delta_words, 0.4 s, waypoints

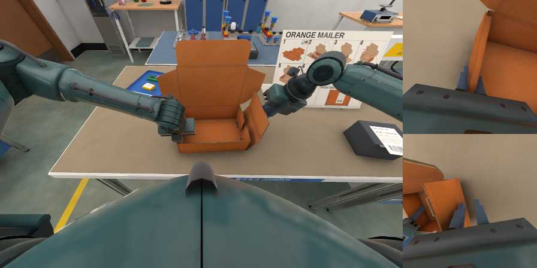R 216 349 358, -33 92 22, 94 32 5, 22. L -79 421 331, -3 90 44, 100 1 5, 9. Base. Head 0 52. Camera 1243, 0 79 62, 100 0 0

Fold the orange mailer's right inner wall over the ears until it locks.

R left 25 up 7 near 3 tipaway 10 cw 2 tipright 13 open 58 L left 1 down 11 away 1 tipaway 2 tipleft 1 close 9 B500500500
